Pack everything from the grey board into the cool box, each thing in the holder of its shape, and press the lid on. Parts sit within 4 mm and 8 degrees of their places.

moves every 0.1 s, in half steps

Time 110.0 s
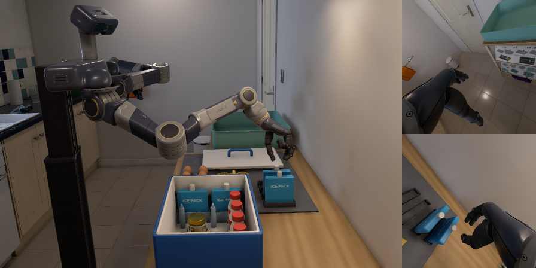C516 R564610543503597475599501513028t515525625i524568625m506569626r490540566l478539560e473580511 L397589757500600500442500418096t515512623i521394624m504394625r487393622l472396602e444547706

R501552510495474497500
R500536503497484497500e490514495
R499518498499492498500
hold
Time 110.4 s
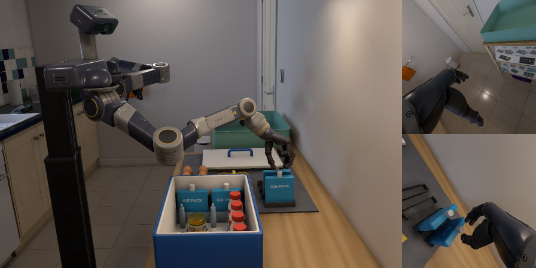C516 R564617543507596473597500524028t515525625i524568625m506569626r490540566l478539560e471584510 L396589757500600500442500418096t515512623i521394624m504394625r487393622l472396602e444547706

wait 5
R497498497
hold
hold
hold
R497512500
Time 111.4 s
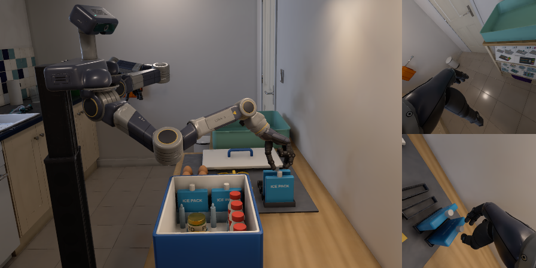C516 R564616543507596473597500523028t515525625i524568625m506569626r490540566l478539560e471584510 L396589757500600500442500418096t515512623i521394624m504394625r487393622l472396602e444547706

R497522500503500500500t500505500i500496500m500495500
R499526498t500506500i500495500m500494500
R499524498t500506500i500495500m500494500
R497516500t500505500i500495500m500494500
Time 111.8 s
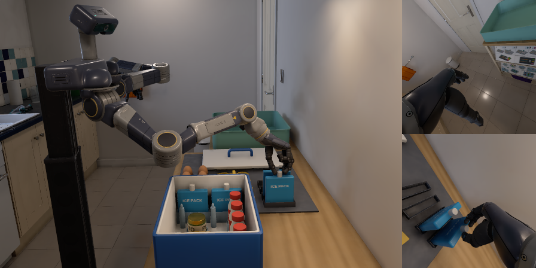C516 R564621543506596474597500523020t515529625i524565625m506564626r490540566l478539560e470587510 L397589757500600500442500418096t515512623i521394624m504394625r487393622l472396602e444547706

Rt500505500i500495500m500494500
Rt499500500i500495500m500494500
Ri500495500
Ri500495500m500499499
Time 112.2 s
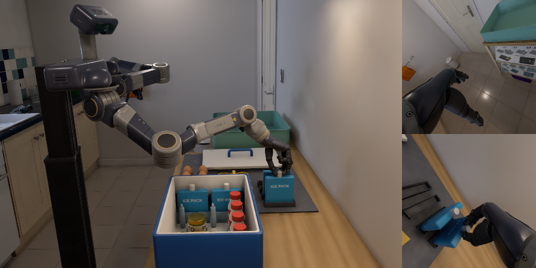C516 R564622544506596474597500523013t515531625i524559626m507559627r490540566l478539560e470587510 L396589757500600500442500418096t515512623i521394624m504394625r487393622l472396602e444547706

Rt501510498i499498499m500496498r500500499l501500499
Rt502518495i499496498m499493497r500500497l501500497
Rm499493497
R497496497t501515495i499495498m499492497r500500497
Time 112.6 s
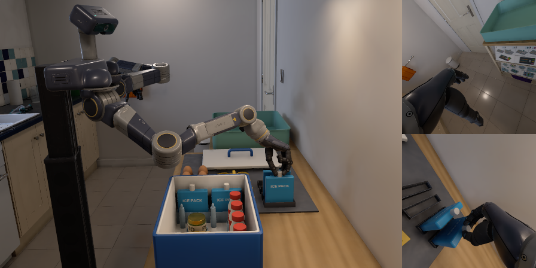C516 R564622544506596474597500523010t516533625i524559625m506558626r490540564l479539557e470587510 L396589757500600500442500418096t515512623i521394624m504394625r487393622l472396602e444547706

R500486497i499494498r500500497l501500498
R500472497l501500498
R499452498t501515495i499492497m500491496r500500497l500500498
R496438498t501517494m500490495r500500497l500500498
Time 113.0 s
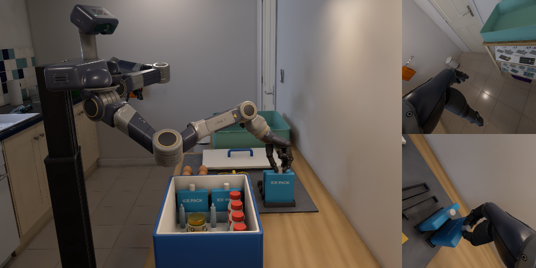C516 R564617543506596474597500523010t516534624i524559625m506558626r490540561l479539555e471585510 L397589757500600500442500418096t515512623i521394624m504394625r487393622l472396602e444547706

R497444500t501519494i498491497m500489495l500500498
R497460500r500501497l500501498
R497478500t501519493m499490495l500501498
hold
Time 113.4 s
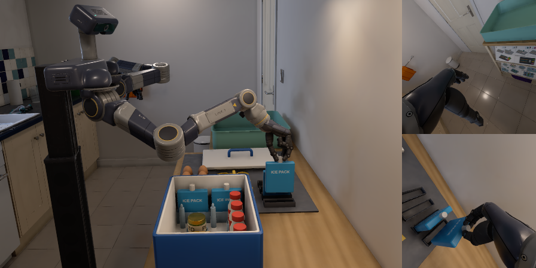C516 R564609543506596474597500523009t516534625i524558625m507558626r490541557l479540552e472581510 L396589757500600500442500418096t515512623i521394624m504394625r487393622l472396602e444547706

hold
Rr499501499l500501499
R497494500
R497480497e506484498
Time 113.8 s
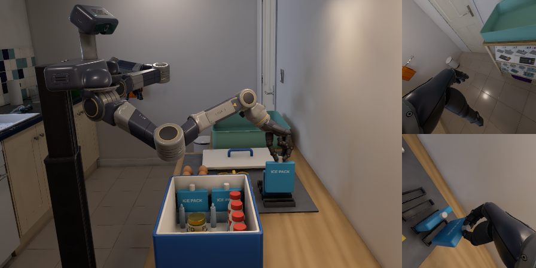C516 R564608543506596474597500523009t516534624i524559625m506558626r490542556l478541551e472581510 L397589757500600500442500418096t515512623i521394624m504394625r487393622l472396602e444547706

R495462494e506476495
R487436479499500498500e501470486
R480414465e496464477
R468412445500500497500e486468465
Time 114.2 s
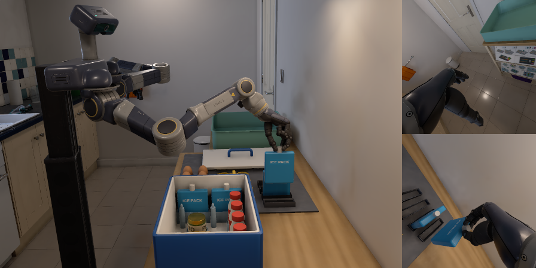C516 R562596539507596473597499523009t516534624i524559625m506558626r490542556l478541551e472575506 L397589757500600500442500418096t515512623i521394624m504394625r487393622l472396602e444547706

R461422431e473478457
R456438416500500497500e468482454
R454448410499500498500e461486452
R451458407499500498500e454496453
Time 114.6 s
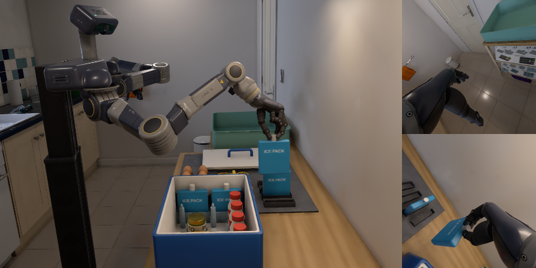C516 R553582522509596473597497524009t516534624i524559625m506558626r490542556l478541551e465571496 L396589757500600500442500418096t515512623i521394624m504394625r487393622l472396602e444547706

R450466406t500518494i498490496r500501499e451500455
R449474404500500500500e448502458
R449476404499500498500e449502462
R447480403e446504465
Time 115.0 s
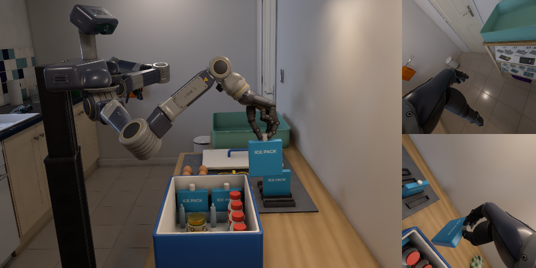C516 R543576502511596473597496524009t515534625i524558625m506558626r490543556l478541551e453572486 L397589757500600500442500418096t515512623i521394624m504394625r487393622l472396602e444547706

R447484403
R447486403500500500500
R449486401500500497500
R449486401
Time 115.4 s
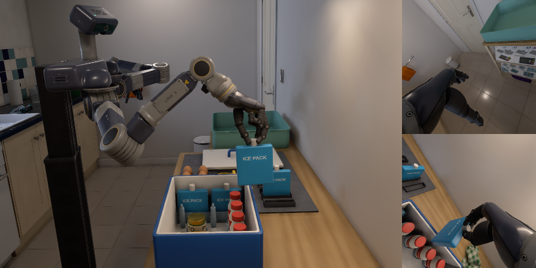C516 R532573480512595473597495524009t515534625i524558625m506558626r490543556l478541551e442573480 L397589757500600500442500418096t515512623i521394624m504394625r487393622l472396602e444547706

R447484403499500498500e455494481
R447486403e456490483
R447486403499500498500e461490486
R447494403e467492489
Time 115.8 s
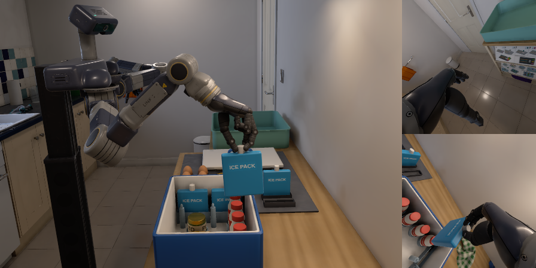C516 R521571459513595472597494524009t515534625i524558625m506558626r490543556l478541551e432572477 L397589757500600500442500418096t515512623i521394624m504394625r487393622l472396602e444547706

R449502407499500498500e471494491
R457516423
R470532447499500498500
R483556475
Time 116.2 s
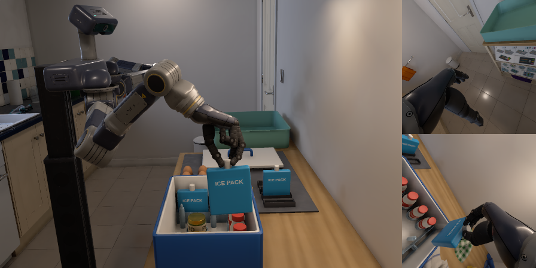C516 R512575442514595472597493525009t515534625i524558625m506558626r490543556l478541551e427573476 L396588757500600500442500418096t515512623i521394624m504394625r487393622l472396602e444547706

R493574492499500498500
R497586500
R498588501e480556517
R497586503e480548517
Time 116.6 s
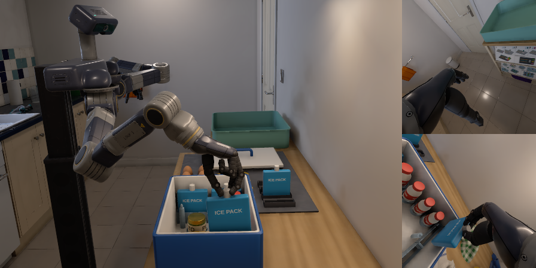C516 R512593441515595472597492525009t515534625i524558625m506558626r490543556l478541551e423585479 L397589757500600500442500418096t515512623i521394624m504394625r487393622l472396602e445547706

R496576501
R496558501
R498540501
R498518501
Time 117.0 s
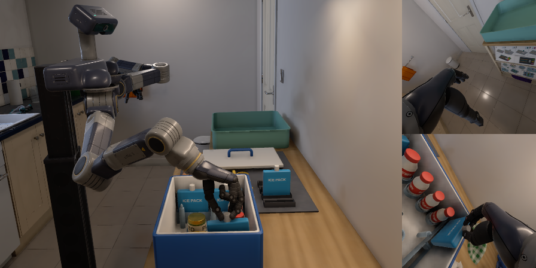C516 R511606440515595472597492525009t515534625i524558625m506558626r490543556l478541551e421593482 L397588757500600500442500418096t515512623i521394624m504394625r487393622l472396602e445547706

hold
hold
hold
hold
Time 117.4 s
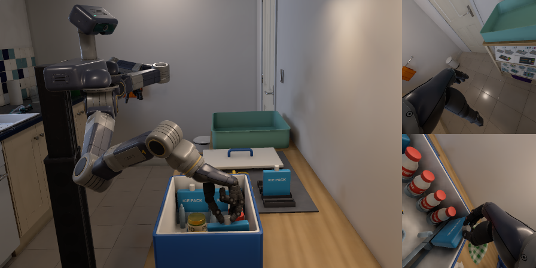C516 R511608440515595472597493525009t515534625i524558625m506558626r490543556l478541551e421593482 L397588757500600500442500418096t515512623i521394624m504394625r487393622l472396602e445547706

R497496503
R498496504
R497496503
hold
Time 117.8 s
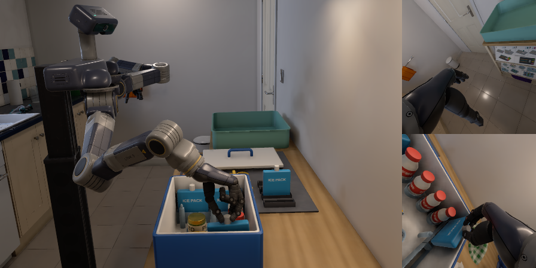C516 R511608441515595472597493525009t515534625i524558625m506558626r490543556l478541551e421593482 L397588757500600500442500418096t515512623i521394624m504394625r487393622l472396602e445547706

hold
R499500496499502498500
R502504493497504497500
R500512497
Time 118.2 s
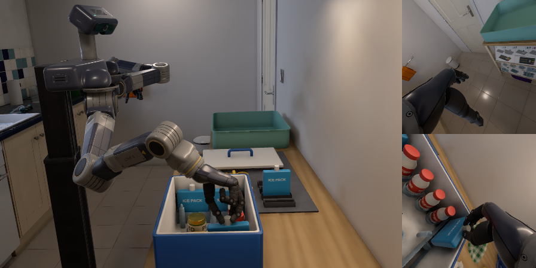C516 R512609440515594471597492523009t515534625i524558625m506558626r490543556l478541551e421594483 L397588757500600500442500418096t515512623i521394624m504394625r487393622l472396602e445547706

R498514501
R496512501
R496508501
R493504501
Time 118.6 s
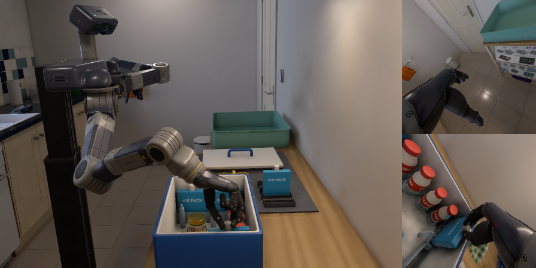C516 R512612440515594470597492523009t515534625i524558625m506558626r490543556l478541551e421596484 L397588757500600500442500418096t515512623i521394624m504394625r487393622l472396602e445547706

R490500501
R493502501498500501500
R501508502498500504500
R508520501501500507500
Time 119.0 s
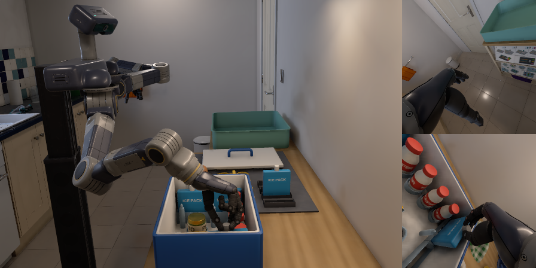C516 R511613440514594470597493523009t515534625i524558625m506558626r490543556l478541551e420596484 L396588757500600500442500418096t515512623i521394624m504394625r487393622l472396602e445547706

R513528497505500509500
R512530495507500508500
R506524495504500505500
R500512497
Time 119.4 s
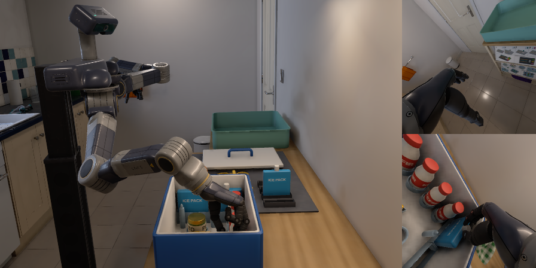C516 R514620439508596473597498523009t515534625i524558625m506558626r490543556l478541551e424595484 L397588757500600500442500418096t515512623i521394624m504394625r487393622l472396602e445547706

hold
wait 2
R498498501t501514495i498493497m500492496
Rt500505499i499498499m500497499
Rt500499500i500501500m500501500
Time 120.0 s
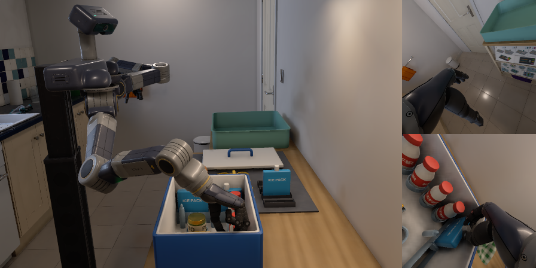C516 R514621439508596473597498523010t515533625i524558625m506558626r490543556l478541551e424595484 L397588757500600500442500418096t515512623i521394624m504394625r487393622l472396602e445547706

Rt500498500i500502500m500502500
Rt500497500i500503500m500503500
Rt500496500i500504500m500504500
Ri500505500m500506499r500500503l500500503
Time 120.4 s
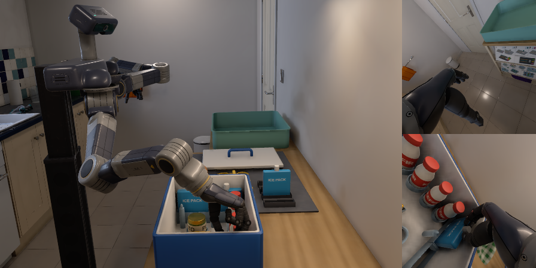C516 R514621439509596473597498523018t515529625i524562625m506562626r490543556l478541551e424595484 L397589757500600500442500418096t515512623i521394624m504394625r487393622l472396602e445547706

Ri500503500m500504499r500499503l500499503
Rr500498507l501498506
Rr500499504l500499504
R497496500t500500499m500499500l500500503
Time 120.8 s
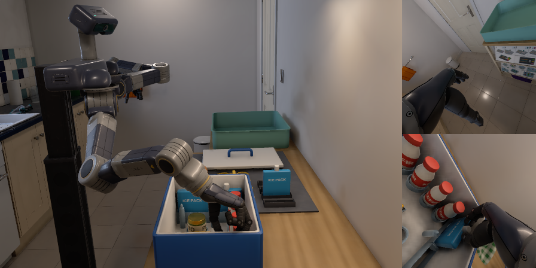C516 R514621439508596473597498523022t515528625i524564625m506566625r490541562l478540557e424595484 L397589757500600500442500418096t515512623i521394624m504394625r487393622l472396602e445547706

R497482500r500500502l500500502
R498462501t500497500i500504500m500503500
R498442501r500500502e503470485
R500432506r500500502l501500501e504464480
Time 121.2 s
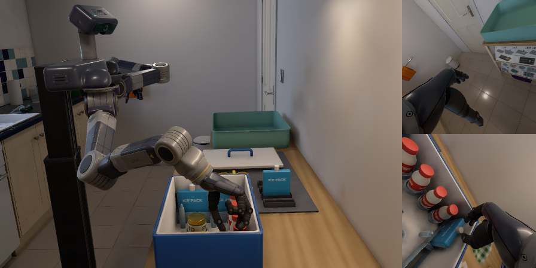C516 R514611439509596473597498523027t515526624i524568625m506568625r490541564l478540558e425592482 L397588757500600500442500418096t515512623i521394624m504394625r487393622l472396602e445547706

R507442526r500500502
R520460551
R531478576l500500501
R540492595
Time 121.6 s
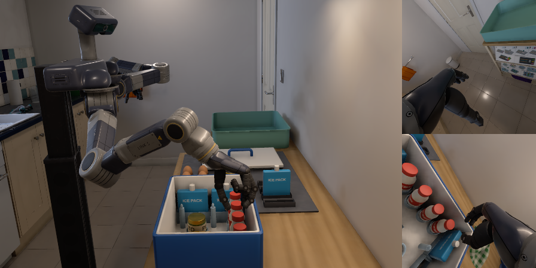C516 R519604451509596473597498523028t515525625i524568625m506568625r490541566l479540559e427590481 L396588757500600500442500418096t515512623i521394624m504394625r487393622l472396602e445547706

R542500604501500502500
R541502605e526508512
R541502602
R541504602500500500500
